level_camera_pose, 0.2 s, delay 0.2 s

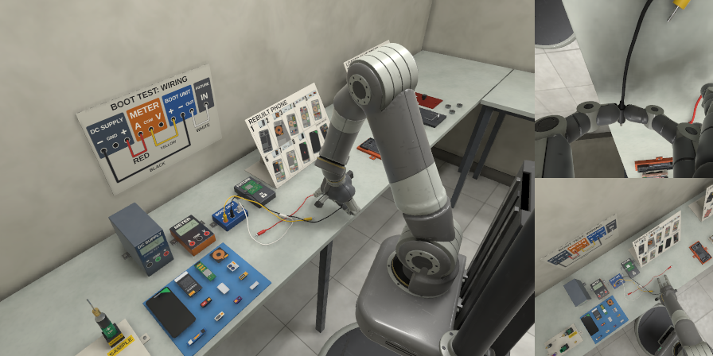R 218 865 875, 23 94 26, -59 -8 81, 4, tips 0 -17 158, 30 107 171, 0 10 161, -30 109 170. Base. Camera 1721, -4 63 77, 100 6 0
R555716469523594526441492581004t500500500i500500500m500500500r500500500 B500500500

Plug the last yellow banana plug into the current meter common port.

R555714469523594526441492581000t500508496i500492504m500486492r500494504
